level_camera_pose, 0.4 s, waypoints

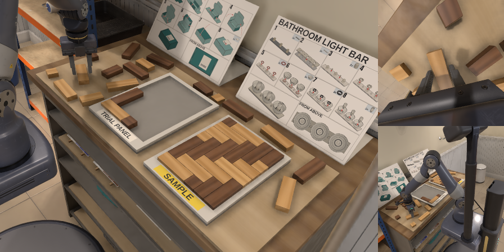R -314 703 1089, 0 100 0, 95 0 32, 43. Base. Camera 741, 5 65 76, 100 -8 0
R422676522500600500595500532043 B500500500

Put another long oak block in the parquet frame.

R422676522500600501595500532005
